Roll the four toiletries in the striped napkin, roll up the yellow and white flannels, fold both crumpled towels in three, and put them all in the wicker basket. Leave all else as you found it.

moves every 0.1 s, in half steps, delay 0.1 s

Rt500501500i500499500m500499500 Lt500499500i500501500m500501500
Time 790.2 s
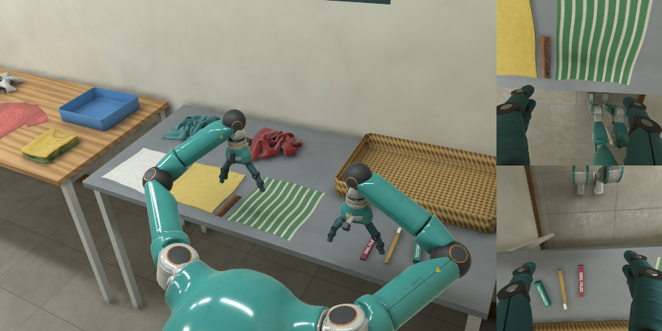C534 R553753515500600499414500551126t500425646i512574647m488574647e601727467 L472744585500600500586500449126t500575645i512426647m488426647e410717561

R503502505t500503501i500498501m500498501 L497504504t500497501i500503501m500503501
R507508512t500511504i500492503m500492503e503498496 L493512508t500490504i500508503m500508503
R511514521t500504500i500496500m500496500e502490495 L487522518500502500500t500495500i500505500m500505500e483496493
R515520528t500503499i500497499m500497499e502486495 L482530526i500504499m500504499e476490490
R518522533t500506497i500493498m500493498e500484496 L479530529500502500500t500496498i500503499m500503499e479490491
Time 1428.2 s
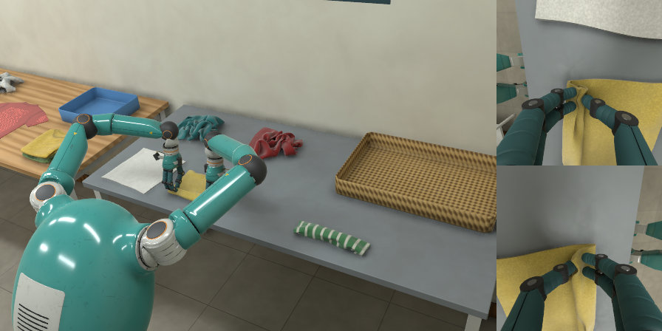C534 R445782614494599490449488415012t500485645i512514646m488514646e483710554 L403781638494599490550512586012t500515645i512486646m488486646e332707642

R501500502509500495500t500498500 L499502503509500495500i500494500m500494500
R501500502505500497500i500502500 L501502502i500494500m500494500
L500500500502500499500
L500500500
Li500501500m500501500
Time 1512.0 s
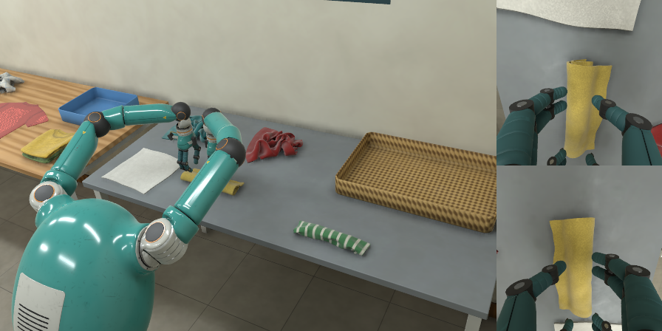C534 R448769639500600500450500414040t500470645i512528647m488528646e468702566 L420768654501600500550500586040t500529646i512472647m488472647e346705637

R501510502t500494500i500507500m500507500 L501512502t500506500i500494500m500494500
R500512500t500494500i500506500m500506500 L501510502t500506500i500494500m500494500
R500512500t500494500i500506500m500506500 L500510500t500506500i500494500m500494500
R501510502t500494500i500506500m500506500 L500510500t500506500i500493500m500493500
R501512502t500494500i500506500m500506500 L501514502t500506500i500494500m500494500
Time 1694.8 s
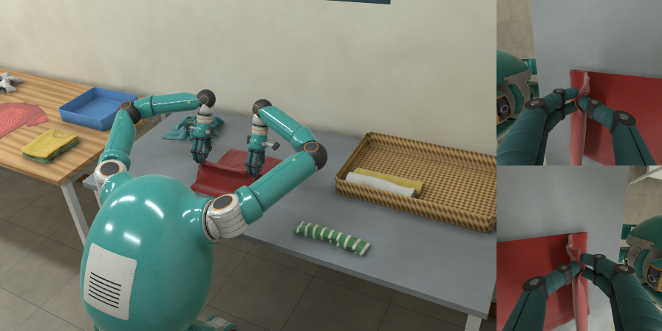C534 R483762623480592465454460421000t500494642i512508645m488508645e529718577 L432761651480592465547540579000t500506643i512491646m488491645e369715670

R511528521491500505500e487506518 L510528519490500507500
R510528519489500506500e486496517 L512528518491500505500
R510528518491500505500 L510530518491500505500
R510528518492500507500 L509530516491500505500
R509534516491500505500 L509534516491500505500e522512499
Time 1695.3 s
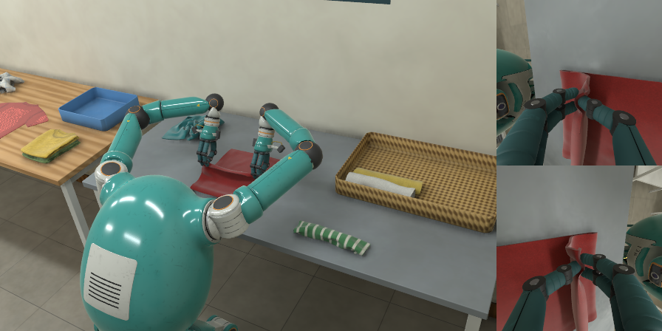C534 R486770627476587457456451425000t500494642i512508645m488508645e526721582 L434769656475587457544549575000t500506643i512491646m488491645e375721670

R509532516491500505500 L510530515491500505500e528500496
R509532513493500504500 L508530514493500504500e526506497
R508530511493500504500 L507532512495500503500
R505526509495500503500 L505528509496498502500
R504520507 L503520505496500502500
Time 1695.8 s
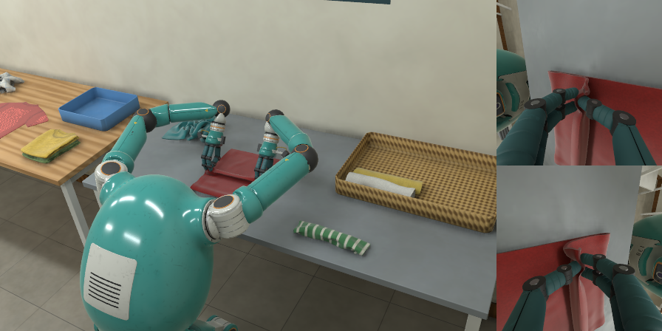C534 R488778631472582451458443429000t500494642i512509645m488508646e523727587 L436777660472583451542556571000t500506643i512491646m488491645e381724670

hold
R500504500500500500500
R500500500 L500500500
hold
Rt500517491i500485493m500484492 Lt500483491i500516492
R500498500505500497500t500514493i500487495m500486494 L501500502505498497500t500486493i500514494m500513494
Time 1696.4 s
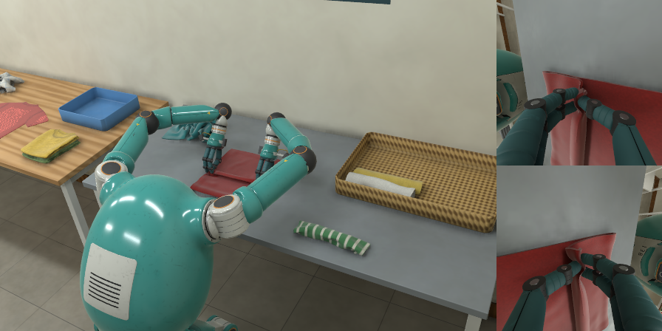C534 R488780631471582450458443429000t500494642i512509645m488508646e523727587 L437779660471582450542557570000t500506643i512491646m488491645e381725670

R500498500512500493500t500513493i500488495m500487494 L501498502512498493500i500513494
R501496502519500490500t500510495i500490496m500490495 L501494502519500490500t500490495i500511495m500510496
R501494502526500486500t500501499i500497498m500497498 L501494502526500486500t500499500i500503498m500503499
R501494502530500484500t500492502i500505500m500505500e523470467 L502496504532500483500t500508502i500496500m500496501
R499496503532500483500t500492503i500505501m500505501 L502496504532500483500t500508503m500496501
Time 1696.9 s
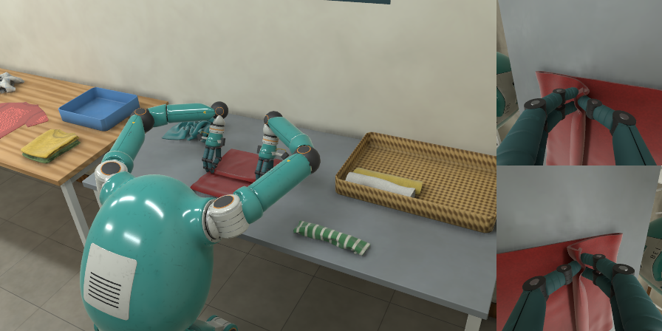C534 R488779632479591465454459421000t500493643i512509646m488509646e527723581 L437779661479591465546541579000t500507643i512490646m488491646e374720670

R502496504527500483500t500487503i500510501m500510501 L502496504526500486500t500513502i500492500m500490501
R504496507523500488500t500493502i500505501m500505501 L506494506522500486500t500506501i500496500m500495500
R505498509518500490500t500493500i500507500m500507500 L507498510518500488500t500507500i500492500m500492500
R506498511514500492500t500498500i500502500m500502500 L507500512516500491500t500502500i500497501m500497500
R507498512514500492500t500495500i500506500m500506500 L507500512512500493500t500506500i500494500m500494500e496486497
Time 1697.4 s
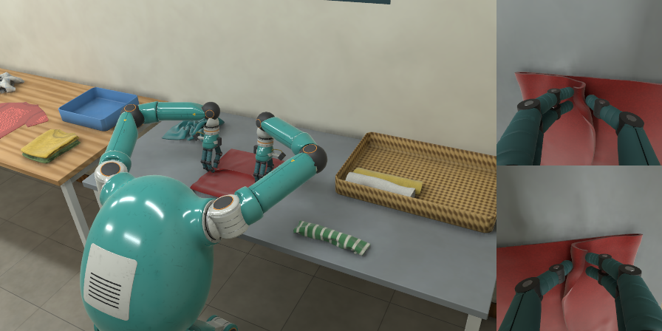C534 R489779634492599486451483415021t500480646i512518646m488518647e530719576 L439778663492599486550516585021t500520646i512482646m488482646e368717670

R507500512514500492500t500496500 L507500512512500493500t500504500e495490498
R509500513512500493500 L508498514512500493500e495492498
R511500517511500494500 L508500519512500493500i500498500m500498500
R510500519511500492500 L510498519512500493500t500501500
R510498519511500492500 L510500519512500493500
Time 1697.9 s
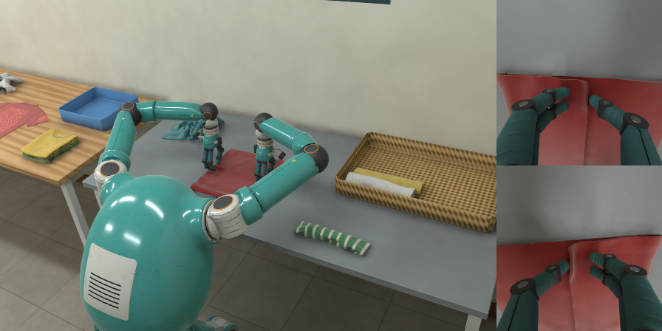C534 R492778639498600497450496413030t500476646i512523646m488523647e531718575 L441778668498600498550503586030t500524646i512477646m488477647e367715670

R510500518512500493500 L510500519512500493500
R512498518511502494500 L510498519511500494500
R513496520507502496500 L512496518507500496500
R512494523505500497500 L513494520505500497500
R510496519 L510494519
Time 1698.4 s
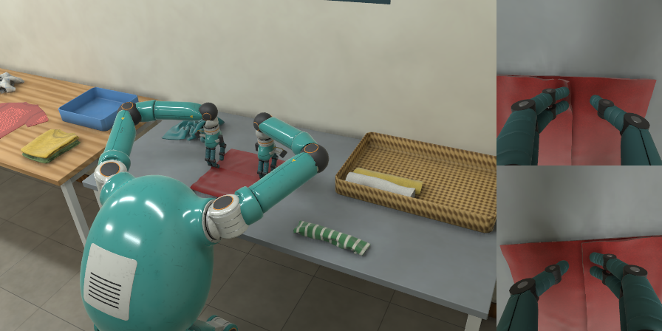C534 R495778644503600506449507414030t500476646i512523646m488523647e531718575 L444777673503600506550493586031t500525646i512477646m488477647e368714670

R508496514 L508496514
R504498507502500499500 L504498507
R501498502
hold
R500500500
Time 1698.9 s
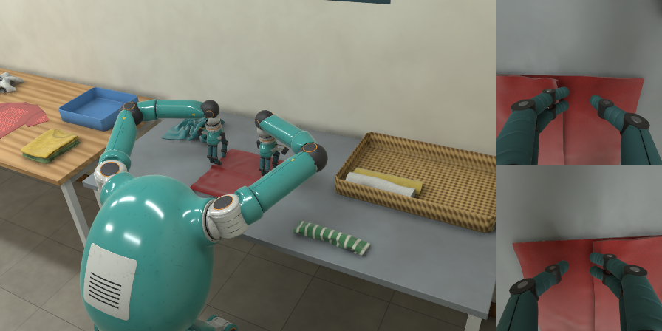C534 R497777647504600507450509414030t500476646i512523646m488523647e530718576 L446777676503600507550492586031t500525646i512477646m488477647e369714670

hold
hold
R507500512498500501500 L507500512
R515500524496500502500e490500515 L513500525497500499500
R523500538495500503500e483500523 L519500540496500500500
R528500548495500503500e475502534 L522500549495500503500
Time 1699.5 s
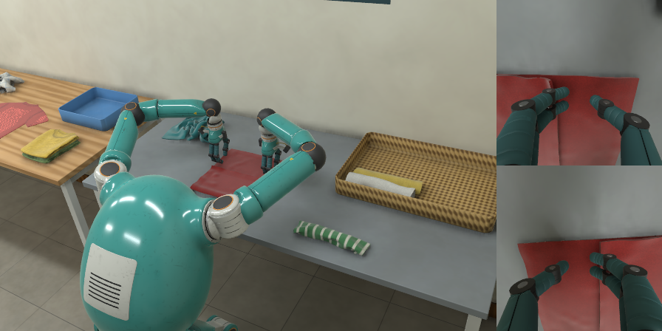C534 R500777651503600505450506414030t500476646i512523646m488523647e528718579 L448776681503600505550494586031t500525646i512477646m488477647e372715670

R531502554495500503500 L527500554495500503500
R532502551496500505500 L527500554495500503500
R528504548496500505500 L524504548495500503500
R527506545496500502500 L522504545
R521510534 L517508536500500500500
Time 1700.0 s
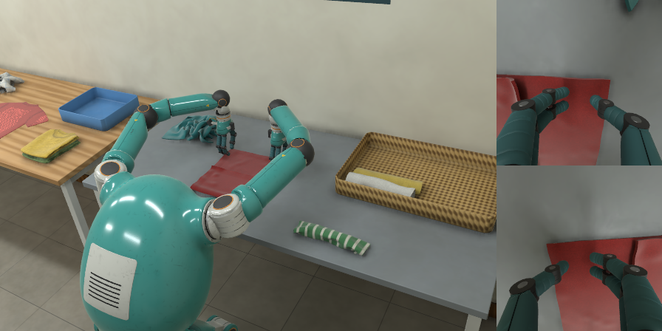C534 R507778665499600500450499414030t500476646i512523646m488523647e519721590 L455777694501600500550500586031t500525646i512477646m488477647e384719668

R516512525 L513512527
R514512522 L512514523
R512514523 L512514523
R510512519 L510512518
R508508514 L505508513
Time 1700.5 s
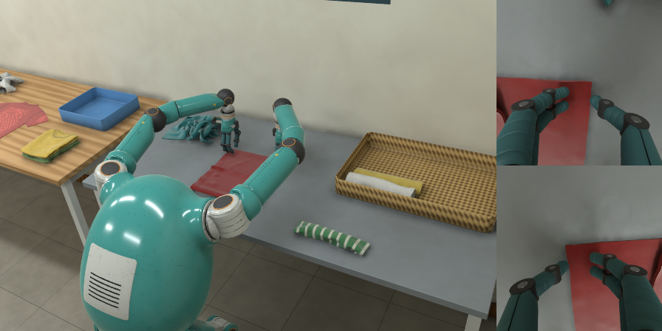C534 R511781671499600500450499414030t500476646i512523646m488523647e513724595 L458780700501600500550500586031t500525646i512477646m488477647e391722666

R506504506 L504504507
hold
hold
hold
R499502498 L499504498
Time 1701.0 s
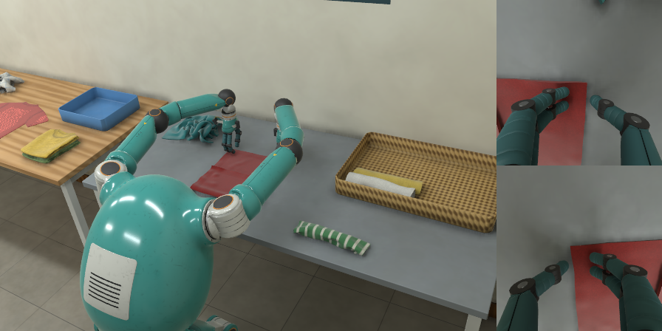C534 R512782671500600500450500414030t500476646i512523646m488523647e513725596 L459781701501600500550499586031t500525646i512477646m488477647e392722666

R499506498 L499508498498500501500
R498508496 L499510498
R496508497 L498508496
hold
R499502498
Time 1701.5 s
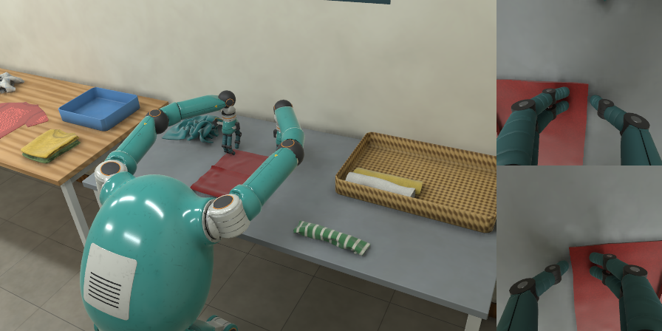C534 R511783671500600500450500414030t500476646i512523646m488523647e514725595 L458783700500600500550500586030t500525646i512478646m488477646e392723666

Li500499501
R500502500
Rt500502500i500498501m500498500 Lt500499500
R500504500t500505499i500498500m500497500 L500504500t500495499i500502500m500503500
Rt500504500m500497500 L501506502t500496500
R501506502t500505498i500497499m500497499 Lt500495498i500504499m500503499
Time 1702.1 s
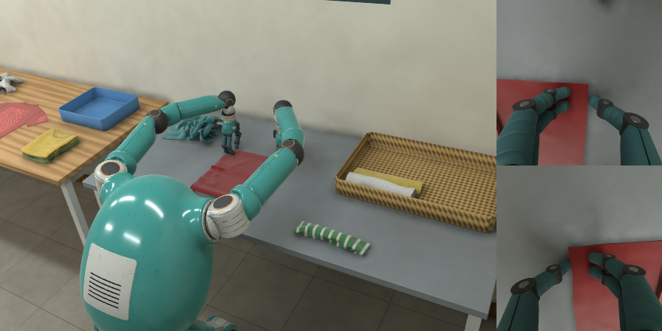C534 R511783670500600500450500414025t500479645i512521646m488521647e514725595 L458783700500600500550500586026t500521645i512479646m488479646e392723666

Rt500511496i500491497m500491497 L501506502t500488495i500510497m500509497
Rt500501500i500499500m500499500 Lt500498500i500501500m500501500
R501506502t500504499i500498500m500497499 L501506502t500495499i500503499m500504499
Rt500506498i500495499m500494499 Lt500492498i500505499m500507499
R500506500t500506498i500496500m500495499 L500506500t500493498i500505499m500506499
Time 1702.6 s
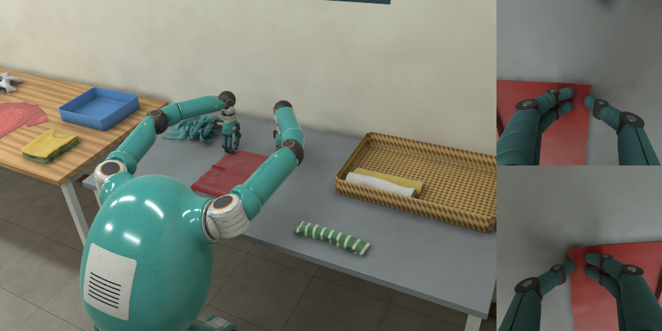C534 R511784670500600500450500414013t500486643i512516645m488516645e514726595 L458783700500600499550500586012t500513643i512485644m488484645e392723666

R501506502t500503500i500498500m500497500 L501506502t500497500i500502501m500503500
Rt500499501i500501501m500500501 L501506502t500502502m500500501
R501506502t500497502m500501501 L501508502t500503502i500499501m500499501
R501508502i500502502m500501501 Lt500503502
Rt500497502 Lt500503501i500498501m500498501
Ri500503502m500502501
Rt500498501 Lt500503501i500497502m500497502
Rt500498501i500501502m500502502 Lt500503501i500495502m500496502
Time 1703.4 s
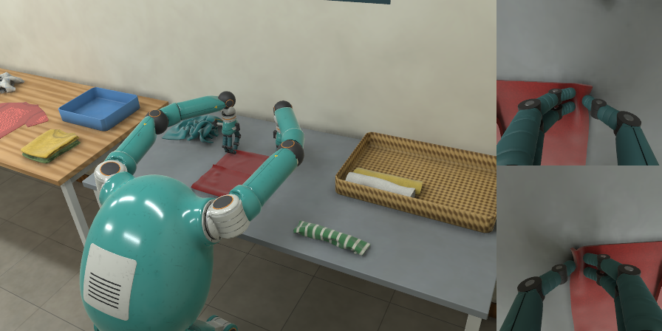C534 R511784670500600500450500414011t500485645i512514645m488513645e514726595 L458783700500600500550500586011t500514644i512486645m488487645e392723666

Rt500502499i500501501m500501501 Lt500499500i500498501m500499501
R501506502t500506498i500499500m500499500 Lt500495499i500501501m500501500
Rt500508497i500498499m500497499 L501508502t500493498i500503500m500503500
R501508502t500507497i500497499m500496499 Lt500492497i500505499m500505499
Rt500510496i500492498m500492498 Lt500488494i500509497m500510497
Rt500514493i500489497m500488496 Lt500487494i500511496m500511496
Rt500517491i500487495m500486494 Lt500485493i500512496m500513495
